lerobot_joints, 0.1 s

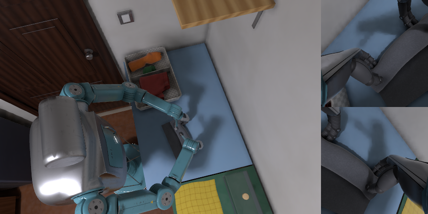R joints 54 13 -65 63 38 -72 46, 524 -95 828, -37 0 -93, 93 0 -37, 42, tips 15 19 124, 21 76 125, 4 75 126. L joints 52 12 -63 66 35 -75 47, 509 80 827, -38 0 -93, -93 0 38, 41, tips 15 -20 125, 21 -76 126, 4 -75 126. Torso joints 383. Base. Camera 363 -256 2044, 5 37 -93, 95 -32 -7
{"right_j1.pos": 54.0, "right_j2.pos": 12.9, "right_j3.pos": -64.6, "right_j4.pos": 62.6, "right_j5.pos": 38.2, "right_j6.pos": -72.3, "right_j7.pos": 45.5, "right_grip.pos": 44, "right_thumb_x.pos": 15.1, "right_thumb_y.pos": 18.5, "right_thumb_z.pos": 124.4, "right_index_x.pos": 21.0, "right_index_y.pos": 75.6, "right_index_z.pos": 125.4, "right_middle_x.pos": 4.5, "right_middle_y.pos": 75.1, "right_middle_z.pos": 125.7, "left_j1.pos": 51.6, "left_j2.pos": 11.6, "left_j3.pos": -62.7, "left_j4.pos": 65.7, "left_j5.pos": 34.9, "left_j6.pos": -75.3, "left_j7.pos": 47.2, "left_grip.pos": 43, "left_thumb_x.pos": 15.4, "left_thumb_y.pos": -19.6, "left_thumb_z.pos": 124.8, "left_index_x.pos": 21.1, "left_index_y.pos": -76.0, "left_index_z.pos": 125.7, "left_middle_x.pos": 4.2, "left_middle_y.pos": -75.2, "left_middle_z.pos": 125.7, "t1.pos": 382.6, "forward.pos": 0.0, "left.pos": 0.0, "turn_left.pos": 0.0}

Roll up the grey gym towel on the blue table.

{"right_j1.pos": 53.7, "right_j2.pos": 13.1, "right_j3.pos": -64.6, "right_j4.pos": 63.1, "right_j5.pos": 38.0, "right_j6.pos": -72.4, "right_j7.pos": 45.8, "right_grip.pos": 35, "right_thumb_x.pos": 15.1, "right_thumb_y.pos": 22.5, "right_thumb_z.pos": 124.4, "right_index_x.pos": 21.0, "right_index_y.pos": 70.6, "right_index_z.pos": 125.4, "right_middle_x.pos": 4.5, "right_middle_y.pos": 69.1, "right_middle_z.pos": 125.7, "left_j1.pos": 51.3, "left_j2.pos": 11.8, "left_j3.pos": -62.8, "left_j4.pos": 66.2, "left_j5.pos": 34.7, "left_j6.pos": -75.4, "left_j7.pos": 47.4, "left_grip.pos": 33, "left_thumb_x.pos": 15.4, "left_thumb_y.pos": -24.6, "left_thumb_z.pos": 124.8, "left_index_x.pos": 21.1, "left_index_y.pos": -69.9, "left_index_z.pos": 125.7, "left_middle_x.pos": 4.2, "left_middle_y.pos": -69.2, "left_middle_z.pos": 125.7, "t1.pos": 382.6, "forward.pos": 0.1, "left.pos": 0.0, "turn_left.pos": 0.0}
